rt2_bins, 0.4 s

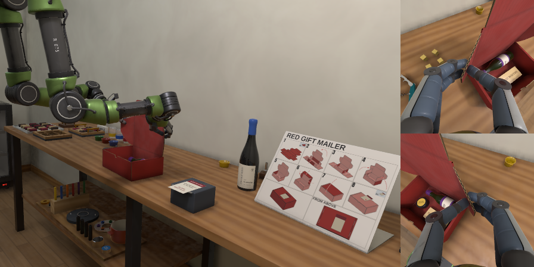R 560 -168 202, 62 44 -65, 58 -81 1, 0, tips 0 -5 143, 12 7 146, -12 14 146. L 558 153 203, 62 -44 -65, -58 -82 0, 0, tips 0 6 142, 12 -6 144, -12 -11 146. Base. Camera -245 -1219 463, 69 70 -19, 72 -69 7

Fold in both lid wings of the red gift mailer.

0 110 153 124 128 128 91 255 128 128 128 128 126 127 128 129 129 110 102 125 128 129 164 255 128 128 128 128 130 127 128 128 128 128 128 128
